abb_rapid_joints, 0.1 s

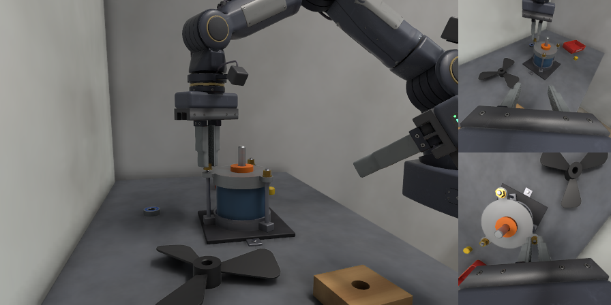R joints 15 42 13 75 -31 64 -99, 572 -296 129, 2 2 -100, 95 30 3, 12. L joints 21 43 40 124 -42 -8 -23, 446 -35 156, 35 -77 -53, -91 -41 0, 56. Torso joints 488. Base. Camera 790 266 235, -42 -90 -15, -91 42 -1
T_ROB_R: MoveAbsJ [15.2,41.7,13.4,75.2,-30.8,63.7,-99.4], vmax, fine, tool0;
T_ROB_R: g_MoveTo 11.6;
T_ROB_L: MoveAbsJ [21.2,42.6,40.3,123.9,-41.7,-7.6,-23.0], vmax, fine, tool0;
T_ROB_L: g_MoveTo 55.8;
Set_torso [487.8];
Set_base [0.0,0.0,0.0];

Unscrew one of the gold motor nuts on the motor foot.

T_ROB_R: MoveAbsJ [15.1,41.9,13.3,75.1,-30.7,64.1,-99.0], vmax, fine, tool0;
T_ROB_R: g_MoveTo 0.3;
T_ROB_L: MoveAbsJ [21.1,42.9,39.9,123.9,-41.8,-8.0,-23.3], vmax, fine, tool0;
Set_torso [489.7];
Set_base [-0.2,-0.1,0.0];
